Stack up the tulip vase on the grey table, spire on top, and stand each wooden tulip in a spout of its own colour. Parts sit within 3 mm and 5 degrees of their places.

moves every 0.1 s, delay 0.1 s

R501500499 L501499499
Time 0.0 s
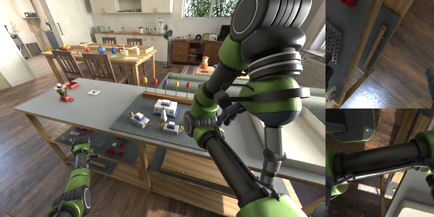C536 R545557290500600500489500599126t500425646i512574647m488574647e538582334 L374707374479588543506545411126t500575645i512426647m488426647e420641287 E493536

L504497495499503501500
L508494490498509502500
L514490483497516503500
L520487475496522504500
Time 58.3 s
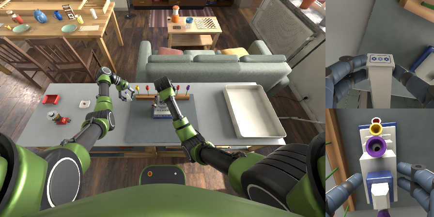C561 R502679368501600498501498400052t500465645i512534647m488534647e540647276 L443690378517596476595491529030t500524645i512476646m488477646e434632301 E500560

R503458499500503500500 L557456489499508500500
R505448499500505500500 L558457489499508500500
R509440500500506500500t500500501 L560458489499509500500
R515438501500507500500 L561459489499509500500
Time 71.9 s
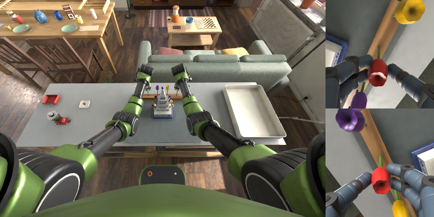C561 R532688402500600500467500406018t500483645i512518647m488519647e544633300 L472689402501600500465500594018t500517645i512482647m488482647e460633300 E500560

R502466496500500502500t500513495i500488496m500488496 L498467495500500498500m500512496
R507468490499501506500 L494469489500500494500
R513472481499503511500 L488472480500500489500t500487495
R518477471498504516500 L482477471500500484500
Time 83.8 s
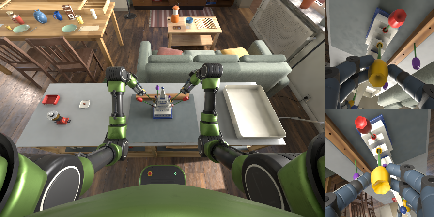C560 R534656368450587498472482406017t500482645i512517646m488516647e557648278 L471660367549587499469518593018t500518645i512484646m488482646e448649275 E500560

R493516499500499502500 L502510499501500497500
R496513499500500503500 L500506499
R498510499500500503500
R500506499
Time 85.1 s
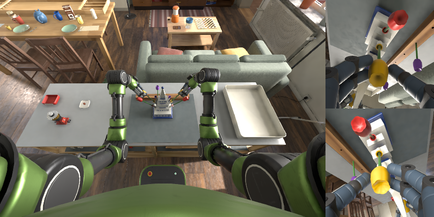C560 R533662369447585497473480406023t500479645i512519647m488518647e557649276 L471662367551586500470518594022t500520645i512482647m488480646e447650274 E500560

R509484499500500499500t500488500i500512500m500514499 L493485498500500501500t500513500i500486500m500488500
R515475501500500497500t500488500i500512500m500515499 L490476498500500502500i500486500m500488500
R522468506500500494500i500510500 L493471500500500503500t500510500
R527467513501501491500m500506500 L500471503500500505500
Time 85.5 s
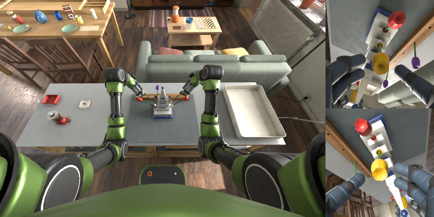C560 R538655369450586497473481406047t500468645i512531647m488531646e559647280 L469656367549587500469517594046t500532645i512469647m488469647e447649277 E500560

R529478523501501488500 L513480511500500507500
R528494533501500486500 L525489521500500509500
R524514542501500483500 L534502533500500513500
R519530547501500480500 L538512542500500516500
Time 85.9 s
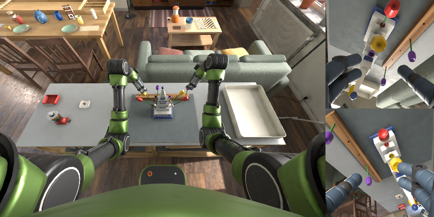C560 R547651379463593498470486406050t500466645i512533647m488533647e559642290 L475652374541591500468515594050t500534645i512467647m488467646e451645285 E500560

R513542548501501479500 L537521548501500518500
R509549546501501478500 L534528549501500519500
R505552541502501480500 L530535548501500519500
R502551535502500482500 L526540544501500518500
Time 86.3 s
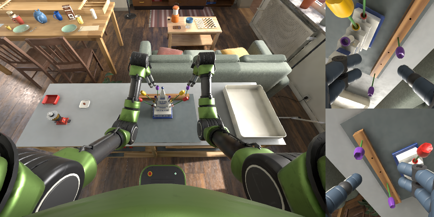C561 R552667395486599498467494406050t500466645i512533647m488533647e556637296 L486660390521598499466508594050t500534645i512467647m488467646e461637295 E500560

R500545526502500487500 L520545537501500516500
R500535517502500490500 L515547529502500514500
R499522508 L509542518502500510500
L505534509502500507500
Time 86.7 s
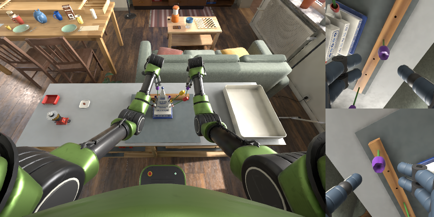C561 R552680402499600500466499406050t500466645i512533647m488533647e553634299 L492675401504600500465501594050t500534645i512467647m488467646e468629302 E500560

L501521503
R499500498
hold
hold
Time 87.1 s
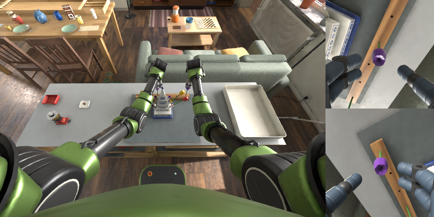C561 R552681403500600500466500406050t500466645i512533647m488533647e553635299 L492681402501600501465499594050t500534645i512467647m488467646e469628303 E500560

hold
hold
R500508499t500504500i500496500m500496500 L499508498500501500500t500497501i500504500m500504500
R499517499i500495500m500495500 L499517498t500496501i500505500m500505500
R499525499t500504500i500495500m500495500 L499525498499501501500t500496500i500505500
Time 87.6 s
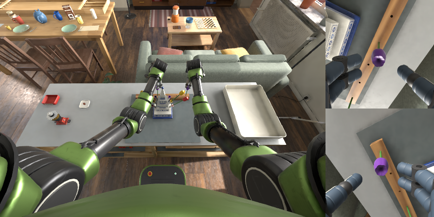C561 R552683403500600500466500406045t500468645i512531647m488531647e553635299 L492683402500600501466499594046t500532646i512469647m488469647e469628303 E500560

R499526500t500504500i500495500m500495500 L499527499t500495500i500505500m500505500
R499523499t500504500i500495500m500495500 L500523499t500495500i500505500m500505500
R500518499t500504500i500495500m500495500 L500518499t500495500i500505500m500505500
R500510498t500504500i500495500m500495500 L499510498t500495500i500505500m500505500
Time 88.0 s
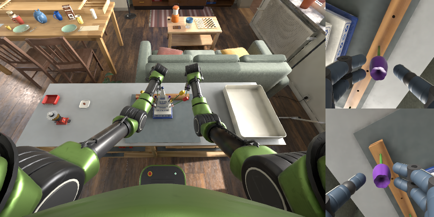C561 R552691403500600500466500406035t500473645i512525647m488526647e553635299 L492692402500600500466500594035t500527646i512474647m488475647e469627304 E500560

Rt500504500i500495500m500495500 L499504498t500495500i500505500m500505500
Rt500504500i500495500m500495500 Lt500495500i500505500m500505500
Rt500504500i500495500m500495500 Lt500495500i500505500m500505500
Rt500504500i500495500m500495500 Lt500495500i500505500m500505500
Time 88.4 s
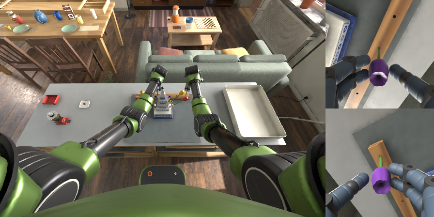C561 R552692403500600500466500406025t500477645i512519647m488520647e553635299 L492693402500600500466500594023t500521646i512480647m488480647e469627304 E500560

Rt500504500i500495500m500495500 Lt500495500i500505500m500505500
Rt500504500i500495500m500495500 Lt500499500i500505500m500499500
Rt500501500i500499500m500499500 Lt500497499i500502499m500502499
Rt500505498i500496498m500496498 Lt500491497i500506498m500506498
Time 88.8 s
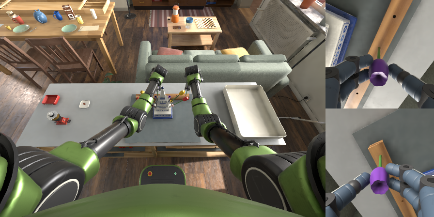C561 R552692403500600500466500406020t500479646i512516647m488517647e553635299 L492693402500600500466500594020t500520646i512483647m488481647e469627304 E500560

R499495499t500511496i500492497m500492497 L500494499t500486494i500509496m500511496
R499488499t500514495i500489496m500489496 L500486499t500490496i500507497m500508497
R499479499i500490496 L500477499t500490496i500508497m500509497
R500472499i500489496m500489496 L499471498t500491497
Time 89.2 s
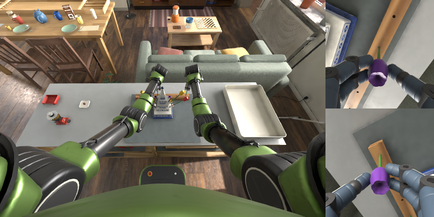C561 R552690403500600500466500406018t500481645i512516646m488516647e553635299 L492689402500600500466500594018t500518645i512483646m488482646e469628303 E500560

R500467499 L499466498500500499500
R500464499 L499461498
R498458497500499501500 L498454496500501497500
R496450494500498503500 L495445492500503496500
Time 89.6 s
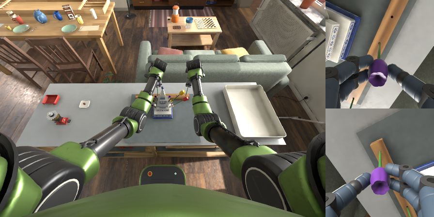C561 R552678403499600500466500406018t500481645i512516646m488516646e553634300 L492677402501600500466500594018t500518645i512483646m488482646e469628303 E500560

R493444488500496505500 L492439485500504494500
R489440481500495507500 L489436479501505493500t500489496i500510497m500510497
R484441475500495508500 L486437473501505492500t500488495i500511496m500511496
R480443470500494509500 L484439468500505492500t500486495m500512496
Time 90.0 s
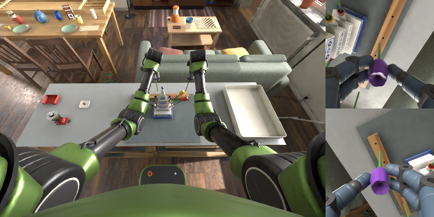C561 R549659398492600501471499404018t500481645i512516646m488516646e553635299 L489657396509600501471501596018t500518645i512483646m488482646e465631301 E500560

R476447466500494509500 L482441464500505491500i500511496
R474451462500494509500 L480445460500506491500t500487495
R471456458500494509500 L479450456500506492500
R469461455500494509500 L479457453500505493500
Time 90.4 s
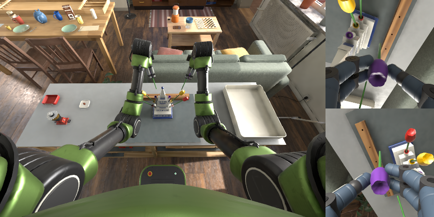C561 R540642386482598501477497403018t500481645i512516646m488516646e552636297 L483638384519598501477503597017t500517645i512483646m488482646e461634298 E500560

R467467455500495508500 L482467453499504494500
R468474456500496507500 L486481458499503495500
R471484463500497506500 L492497467499503496500
R477495472500497504500 L497510479499502497500
